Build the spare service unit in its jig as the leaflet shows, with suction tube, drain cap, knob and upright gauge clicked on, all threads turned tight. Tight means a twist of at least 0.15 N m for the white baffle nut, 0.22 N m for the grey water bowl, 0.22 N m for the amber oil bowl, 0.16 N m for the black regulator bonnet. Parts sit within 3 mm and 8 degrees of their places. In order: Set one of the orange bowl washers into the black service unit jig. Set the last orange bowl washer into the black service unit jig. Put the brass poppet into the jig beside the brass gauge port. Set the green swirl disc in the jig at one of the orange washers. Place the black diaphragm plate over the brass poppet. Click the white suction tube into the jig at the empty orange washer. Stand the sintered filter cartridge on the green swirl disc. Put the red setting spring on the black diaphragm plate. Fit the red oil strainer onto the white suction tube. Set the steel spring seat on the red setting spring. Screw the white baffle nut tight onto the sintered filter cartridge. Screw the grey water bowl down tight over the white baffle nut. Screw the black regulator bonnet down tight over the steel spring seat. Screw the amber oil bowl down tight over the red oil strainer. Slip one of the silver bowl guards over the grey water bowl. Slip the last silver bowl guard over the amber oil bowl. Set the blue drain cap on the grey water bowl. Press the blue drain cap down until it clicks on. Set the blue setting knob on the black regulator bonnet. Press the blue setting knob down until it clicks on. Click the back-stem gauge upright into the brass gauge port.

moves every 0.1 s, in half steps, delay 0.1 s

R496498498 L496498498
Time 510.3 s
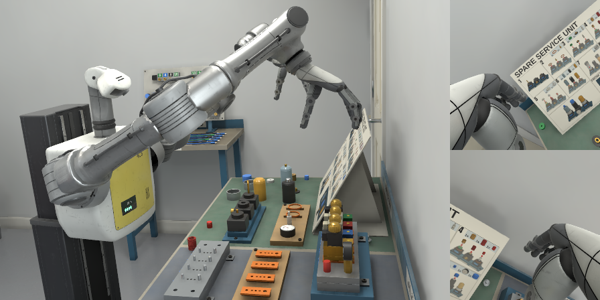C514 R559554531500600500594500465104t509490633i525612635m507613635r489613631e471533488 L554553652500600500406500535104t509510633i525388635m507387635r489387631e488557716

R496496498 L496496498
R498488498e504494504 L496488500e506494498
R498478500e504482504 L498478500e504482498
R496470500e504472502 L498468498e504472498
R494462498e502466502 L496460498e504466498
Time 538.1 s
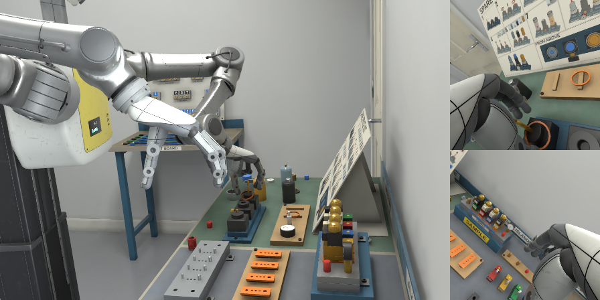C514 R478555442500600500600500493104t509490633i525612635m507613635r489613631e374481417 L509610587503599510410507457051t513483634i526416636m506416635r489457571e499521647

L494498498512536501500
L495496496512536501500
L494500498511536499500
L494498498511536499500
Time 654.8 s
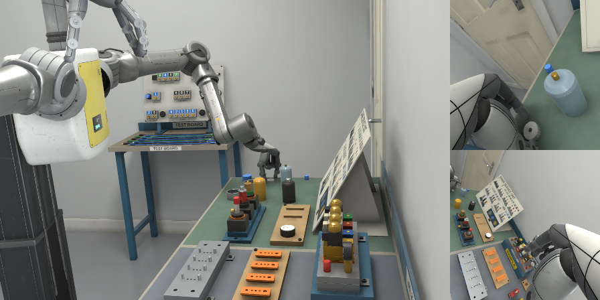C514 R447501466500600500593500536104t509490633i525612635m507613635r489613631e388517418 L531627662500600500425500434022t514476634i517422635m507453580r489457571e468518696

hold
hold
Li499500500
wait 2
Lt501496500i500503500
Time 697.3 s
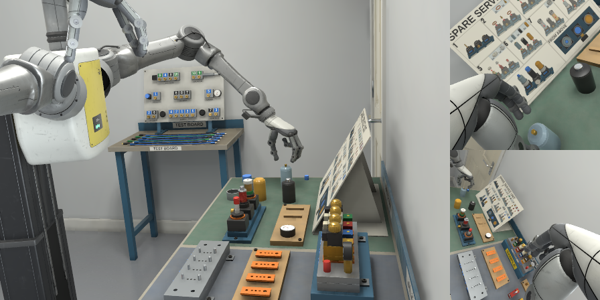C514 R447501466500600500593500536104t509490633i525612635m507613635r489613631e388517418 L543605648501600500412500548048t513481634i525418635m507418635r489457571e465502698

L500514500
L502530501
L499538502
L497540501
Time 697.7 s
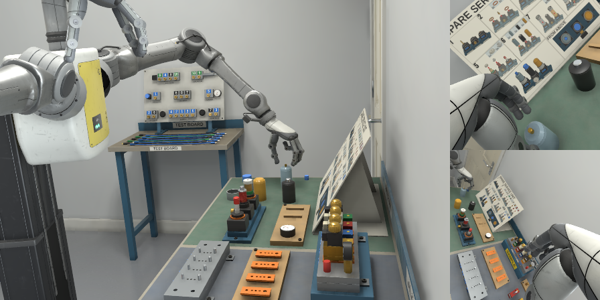C514 R447501466500600500593500536104t509490633i525612635m507613635r489613631e388517418 L544610648500600500412500548048t513481634i525418635m507417636r489457571e466507698

L497532501
L497522501500500500500
L497510501
hold
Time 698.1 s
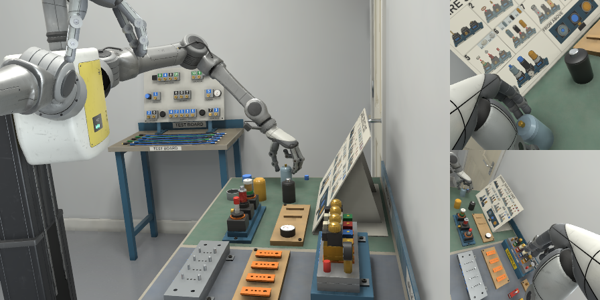C514 R447501466500600500593500536104t509490633i525612635m507613635r489613631e388517418 L544616648500600500412500548048t513481634i525418635m507417636r489457571e467511698

hold
Lt500498500i500501500m500502500
Lt501495500i500505500m500505500
Lt501495500m500505500
Lt501496500i500504500m500505500
Lt501496500i500504500m500505500
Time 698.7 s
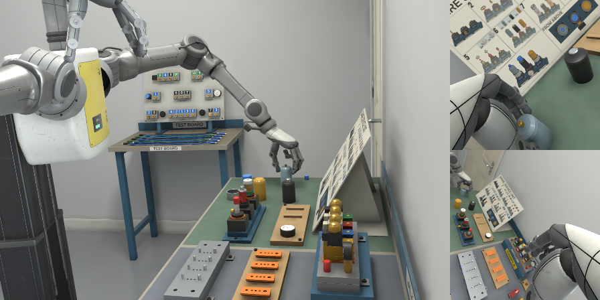C514 R447501466500600500593500536104t509490633i525612635m507613635r489613631e388517418 L544616648500600500412500548038t514476634i525422635m507423636r489457571e467511698

Li500504500m500506500
Lt500501500i500504500m500500499
Lt500498500i501500500m500502499
Lt501493499i500501500m500503499r500500498
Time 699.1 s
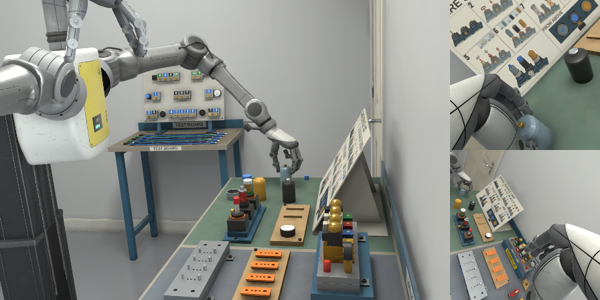C514 R447501466500600500593500536104t509490633i525612635m507613635r489613631e388517418 L544616648500600500412500548036t514477634i525426635m507425635r489457571e467511698

Lt501488498i499502499m500506499r500500497
Lt501489498i499504499r500500497
Lt501489498i499505499m499507498r500500497
L498498499t501490498r500500497e508490490
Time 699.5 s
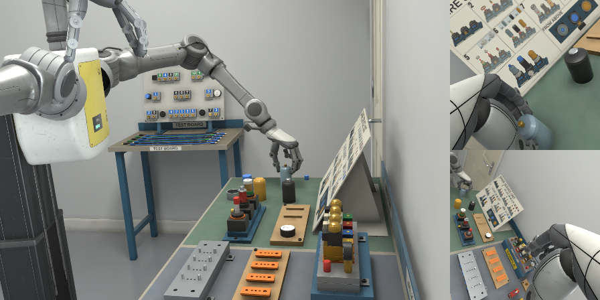C514 R447501466500600500593500536104t509490633i525612635m507613635r489613631e388517418 L544616648500600500412500548034t514475634i525425635m507425636r489457568e467511698

Lt501489498r500500497e512484485
Lt501489498r500500497
Lt501489498r500499497
Lt501488498i500505499r500499497
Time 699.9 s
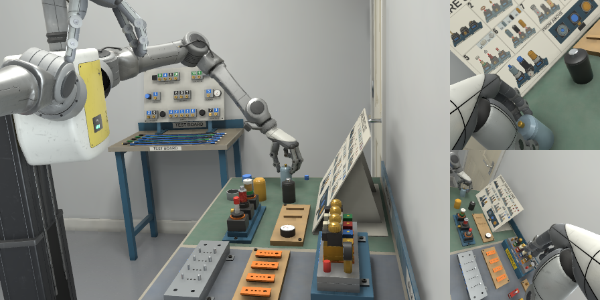C514 R447501466500600500593500536104t509490633i525612635m507613635r489613631e388517418 L544616648500600500412500548033t514475634i525425635m506426636r489457564e468508696

Lt501488498
Lt501488498r500499498
Lt500488498m500507498e496500505
Lt500488498r500499499e501496498
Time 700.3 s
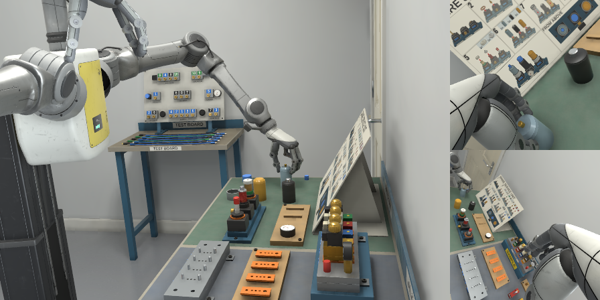C514 R447501466500600500593500536104t509490633i525612635m507613635r489613631e388517418 L544616648500600500412500548033t514475634i526425635m506426636r489455561e468508696

Lt500488497r499498499e489512513
Lt500488497e485520518
Lt500488497e481526521
Lt500489498e481532521
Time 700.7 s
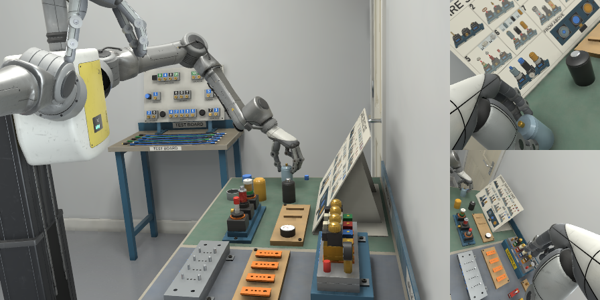C514 R447501466500600500593500536104t509490633i525612635m507613635r489613631e388517418 L544616647500600500412500548033t514475634i526425635m507426636r488453560e465511699

L497486501501498498500t500489498
L496464499t500488498
L491442486501488498500t500488498
L479426466500474500500t500488498i499505499
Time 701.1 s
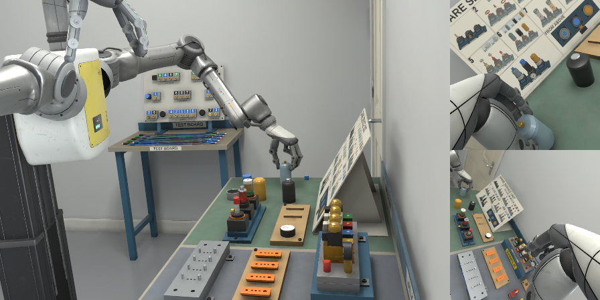C514 R447501466500600500593500536104t509490633i525612635m507613635r489613631e388517418 L543609647500600500411500545033t514475634i526426635m507426636r488453560e462509702

L467426447500466500500t500488497
L461434436502462501500t500488497
L455448427502462501500t500488497
L454456420500462500500t500488498
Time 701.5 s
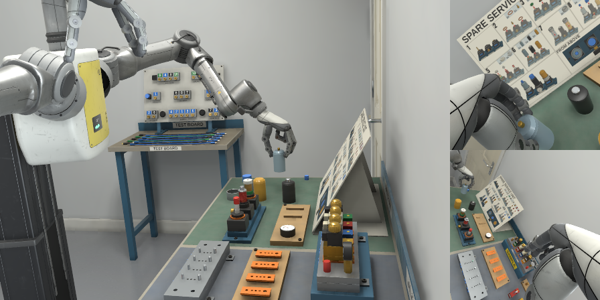C514 R447501466500600500593500536104t509490633i525612635m507613635r489613631e388517418 L535596634500600500402500519033t514475634i525426635m506426636r488453560e461505702

L451464417500462500500t500488498
L451468417500460500500t500488498e552496447
L449472416500460500500t500488498e562492434
L449474414500462500500t500488497e566492423
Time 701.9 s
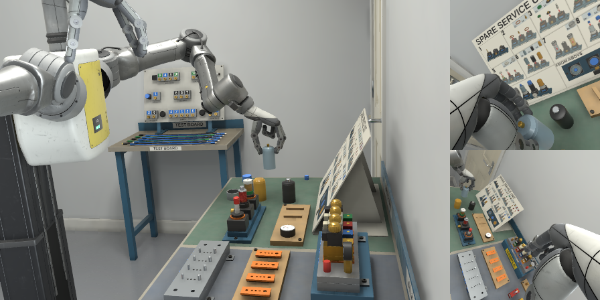C514 R447501466500600500593500536104t509490633i525612635m507613635r489613631e388517418 L524588614501600500401501487033t514475634i525426635m506426636r488453560e471504692

L448476413501462503500t500488497
L448478413501462503500t500488497
L449484416502462501500t500488498
L451492417500464500500t500488498e557504385
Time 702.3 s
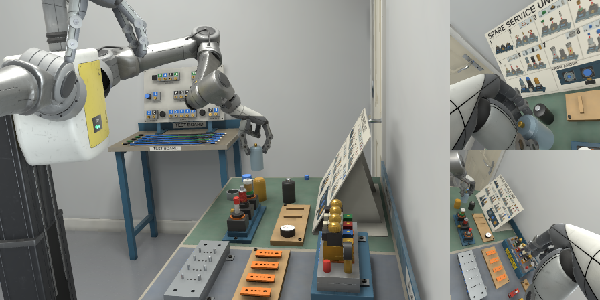C514 R447501466500600500593500536104t509490633i525612635m507613635r489613631e388517418 L515584598501600500407501463033t514475634i525426635m506426636r488453560e484504673

L458506432499470502500t500488498
L472520457501480503500t500488498
L484522479501490503500t500488497
L494512493500496500500t500488497
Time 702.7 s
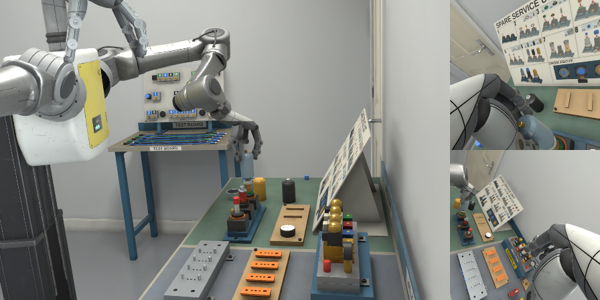C514 R447501466500600500593500536104t509490633i525612635m507613635r489613631e388517418 L509587588500600501414500448033t514475634i525426635m507426636r488453560e491507658

Lt499488497
Lt499488498
Lt499488498
Lt499488498
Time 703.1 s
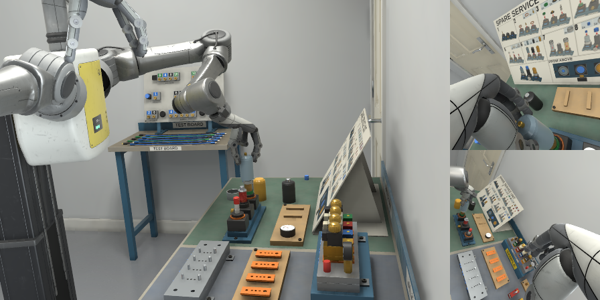C514 R447501466500600500593500536104t509490633i525612635m507613635r489613631e388517418 L509587588500600500415500448033t514475634i525426635m506426636r488453560e491508658

L499498502502500501500t499488497
L499500504t499488497
L499502504t499488497
L499506504t499488498
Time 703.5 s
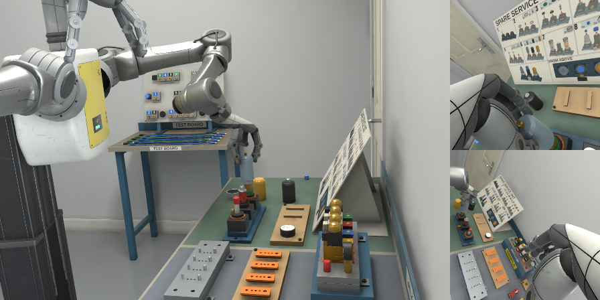C514 R447501466500600500593500536104t509490633i525612635m507613635r489613631e388517418 L509588588500600501415500448033t514475634i525426635m507426636r488453560e491508657

L497508501t499488498
L497518501t499488498
L497532501t499488497
L497542501t499488497
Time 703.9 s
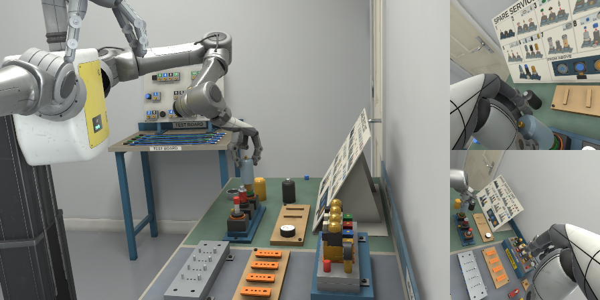C514 R447501466500600500593500536104t509490633i525612635m507613635r489613631e388517418 L509592588500600502415500448033t514475634i525426635m507426636r488453560e492511657

L497544501t499488497e503530486
L497536503t499488498m501507498
L499520504t499488498
Lt499488498
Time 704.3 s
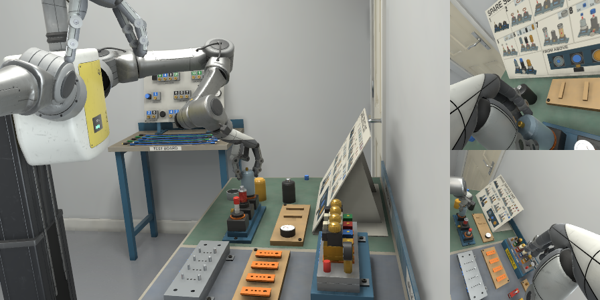C514 R447501466500600500593500536104t509490633i525612635m507613635r489613631e388517418 L509600588500600502415501448033t514475634i525426635m508426636r488453560e492516656

L497500501t499488497
Lt499488497
Lt499488497
Lt499488497
L497500501500520500500t499488498
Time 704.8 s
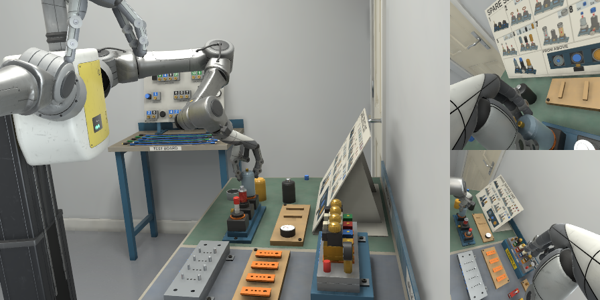C514 R447501466500600500593500536104t509490633i525612635m507613635r489613631e388517418 L509600588500600501415501448033t514475634i526426635m508426636r488453560e492516656

L497500501500552500500t499488498
L497500501500582500500t499488498e478474562
L497500501498600499500t499488497
L497500501498610499500t499488497e458470587
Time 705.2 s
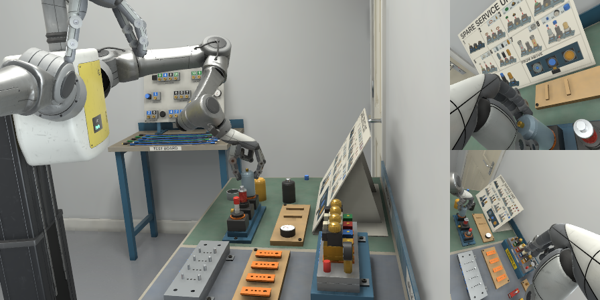C514 R447501466500600500593500536104t509490633i525612635m507613635r489613631e388517418 L509600588501600502400501498033t514475634i525426635m508426636r488453560e488512667

L496500500498616499500t499488497i499504499
L496500500497616501500t499488497e457462567
L495500502497616501500t499488498
L497500503497614501500t499488498
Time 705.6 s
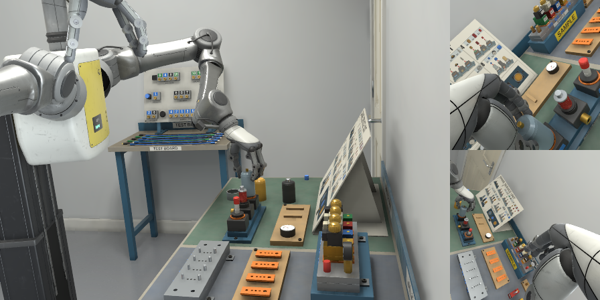C514 R447501466500600500593500536104t509490633i525612635m507613635r489613631e388517418 L509600588502600501432500573033t514475634i525426635m508426635r488453560e480503680

L497500501497612501500t499488498
L497500501497612501500t499488498
L497500501499614502500t499488498e535438398
L497498501499614502500t499488498
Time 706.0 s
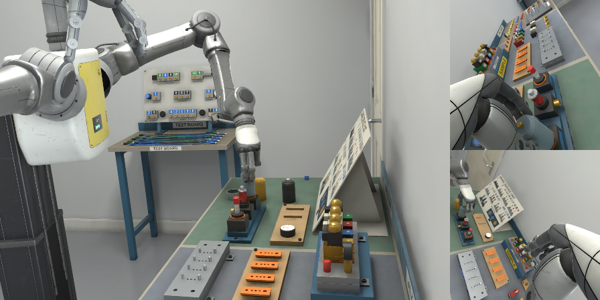C514 R447501466500600500593500536104t509490633i525612635m507613635r489613631e388517418 L509600587502600498519501598033t514476634i525427635m508427635r488453560e483489667

L497498501501612503500t499487498i500503500e537516420
L497500501502612501500t499487498m499506498e537558443
L499500504502614501500t499486497i500502500m499505498e535574449
L499502504502612501500t499487497
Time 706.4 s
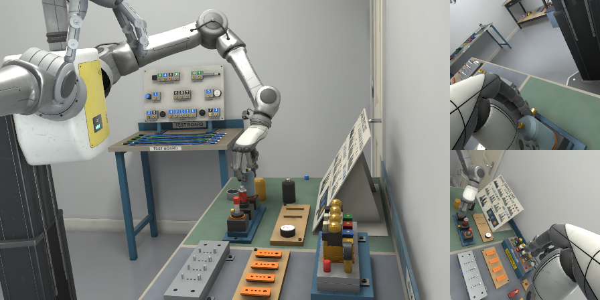C514 R447501466500600500593500536104t509490633i525612635m507613635r489613631e388517418 L509600588501600497579501561033t514476634i525427635m507427636r488453560e490496655

L499502502502612501500t499487497
L498500499503614499500t499488497i500504499
L498500499503614499500t499488498
L497500501503612499500t499488498
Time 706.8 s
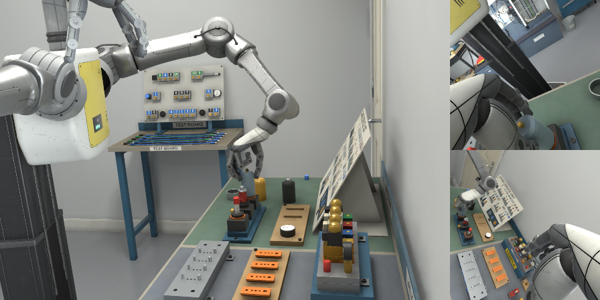C514 R447501466500600500593500536104t509490633i525612635m507613635r489613631e388517418 L509600588499600498599501483033t514475634i526426635m507426635r488453560e494499636

L497500501503612499500t499488498
L498500499503614499500t499487497i499503499e493474418
L498500499503614499500t499487497
L498500499501614498500t499487497e486460437
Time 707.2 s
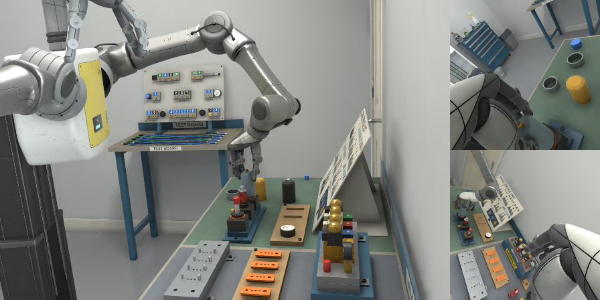C514 R447501466500600500593500536104t509490633i525612635m507613635r489613631e388517418 L509600588498600500554501416033t514476634i525426635m507426635r488453560e493494621

L498500499501614498500t499488498
L498500499501614498500t499488498
L498500499500614500500t499488498
L498500499500614500500t499487498e478450479
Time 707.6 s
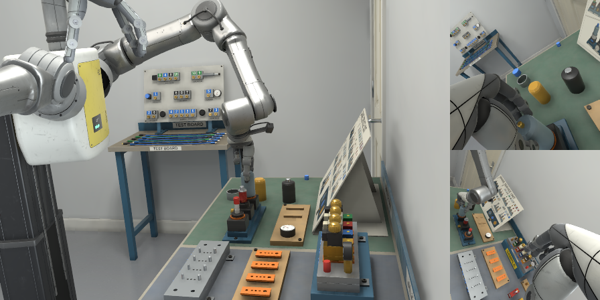C514 R447501466500600500593500536104t509490633i525612635m507613635r489613631e388517418 L509600588499600501464501407033t514475634i525426635m507426635r488453560e490484614

L497500501500612500500t499488498
L496500500500612500500t499488498
L497500501498612499500t499488497
L496500500498604499500t499488497e488468519
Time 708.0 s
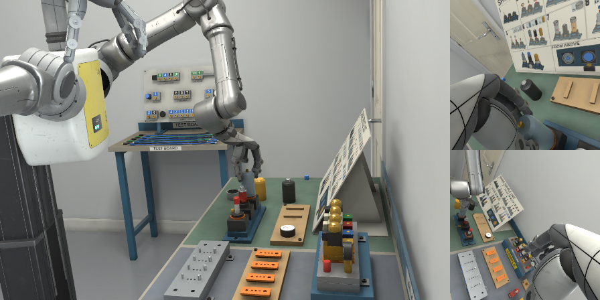C514 R447501466500600500593500536104t509490633i525612635m507613635r489613631e388517418 L509600588500600502411501455033t514475634i525426635m507426635r488453560e486474614

L496500500498588499500t499488497
L496500500498560499500t499488498
L497500501498526499500t499488498
Lt498488498
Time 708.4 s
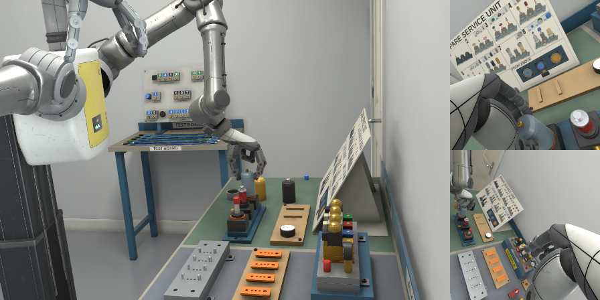C514 R447501466500600500593500536104t509490633i525612635m507613635r489613631e388517418 L509600588501600501400501499033t514475634i525426635m507426635r488453560e485471619

Lt498488497
L497500501500500500500t498489498
Lt499495499i500502500m500503499
Lt500501500i500499500m500501500
Lm500499500
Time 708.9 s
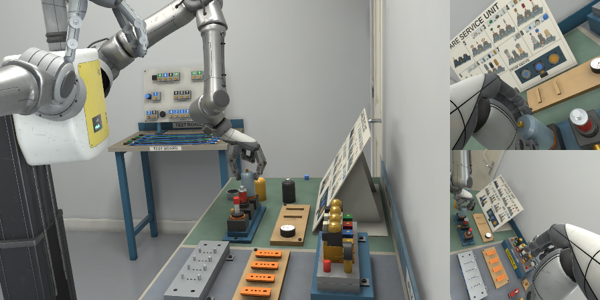C514 R447501466500600500593500536104t509490633i525612635m507613635r489613631e388517418 L509600588501600502400501499036t514477634i525424635m507424636r488453560e485471619

Lt500501500i500499500
Li500499500m500499500
Lt500501500i500498500m500498500
Lt499504500i500496500m500496500
Li500497500
Lt500502500m500497500r500502504
Li500499500r501503507
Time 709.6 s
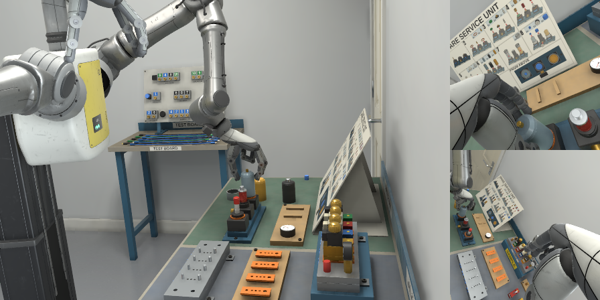C514 R447501466500600500593500536104t509490633i525612635m507613635r489613631e388517418 L509600588501600502400501499044t514480634i525421635m507420636r488453560e485471619

L499498504498470499500t500499500r501503507
L499498504497426501500r500501506e503514465
L499498502497398501500r500500504
L498498499498388499500r500500503
